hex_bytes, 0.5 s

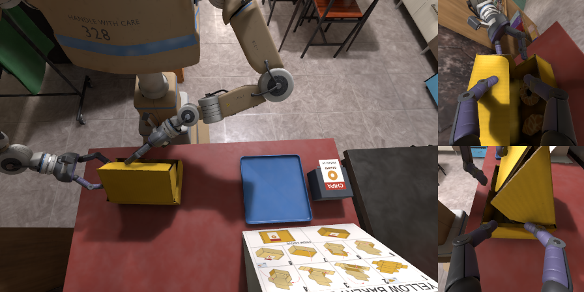R -345 702 176, 80 60 -1, -1 0 -100, 47, tips 0 -32 146, 0 32 146. L -252 649 216, -79 39 -47, 0 77 63, 46, tips 0 31 146, 0 -31 147. Base. Camera 800, 4 93 37, 100 -5 0

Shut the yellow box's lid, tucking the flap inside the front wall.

8008008008008008008998008008008008008008097BA7F4761816751F108007137C0800976783800800800
